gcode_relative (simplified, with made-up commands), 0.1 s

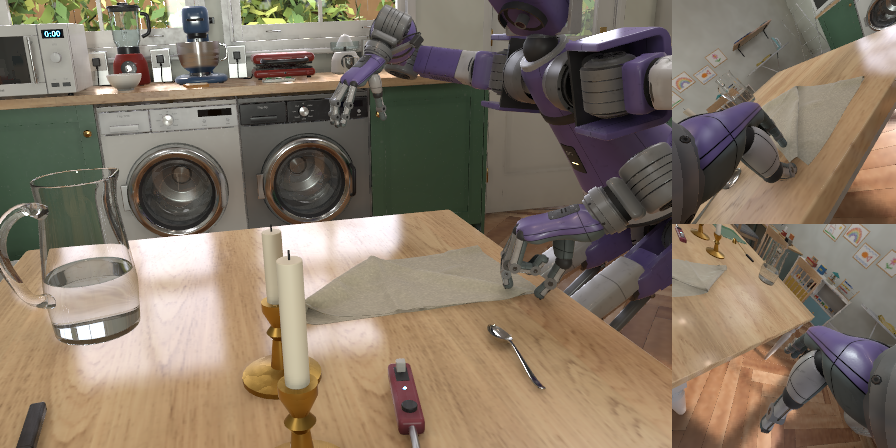R 480 -131 187, 0 0 -100, 91 42 0, 96, tips 15 -12 123, 21 106 124, 4 106 125, -13 107 122. L 390 459 21, 23 -11 -97, -86 44 -26, 17, tips 15 -24 124, 15 -69 125, 7 -44 74, -10 -41 66. Camera 795 1202 375, -17 -94 -30, -98 19 -4

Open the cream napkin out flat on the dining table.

T2 G91 G1 X0.6 Y-0.2 Z-0.2 A0.0 B0.0 C0.0 S11.0
